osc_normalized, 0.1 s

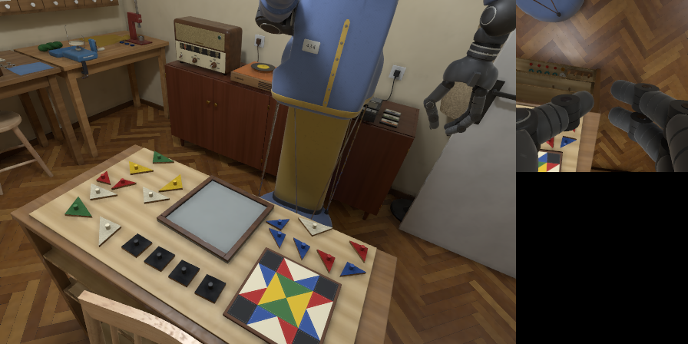R 421 408 342, 0 0 -100, 0 100 0, 16, tips 0 -20 176, 15 18 178, -15 18 178. Base. Camera 1279 177 663, -76 -25 -60, -38 92 9

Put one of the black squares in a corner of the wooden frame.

[0.048, -0.040, -0.016, -0.001, 0.000, 0.018, 0.79, 0.000, 0.000, 0.000, 0.000, 0.000, 0.000, 0.000, 0.000, 0.000, 0.000, 0.000, 0.000]
